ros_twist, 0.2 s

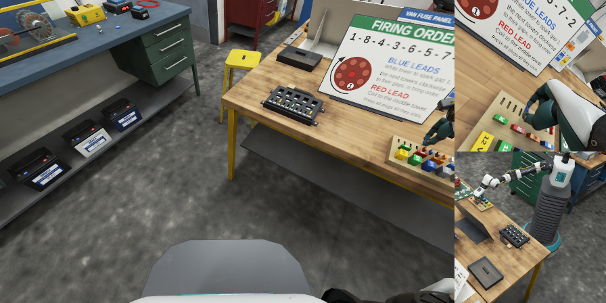R 476 -693 66, 0 0 -100, 80 -59 0, 6, tips 15 33 124, 15 62 125, 7 45 63, -10 42 56, -22 42 51. Base. Camera 101 -7 531, 59 0 -81, -1 -100 0

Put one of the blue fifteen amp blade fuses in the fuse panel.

twist: {linear: {x: 0.033, y: 0.090, z: 0.091}, angular: {x: 0.00, y: 0.00, z: 0.00}}
gripper: {position: 0.000}
thumb: {thumb_x: 0.000, thumb_y: 0.000, thumb_z: 0.000}
index: {index_x: 0.000, index_y: 0.000, index_z: 0.000}
middle: {middle_x: 0.000, middle_y: 0.000, middle_z: 0.000}
ring: {ring_x: 0.000, ring_y: 0.000, ring_z: 0.000}
little: {little_x: 0.000, little_y: 0.000, little_z: 0.000}
cmd_vel: {linear: {x: 0.000, y: 0.000}, angular: {z: 0.00}}
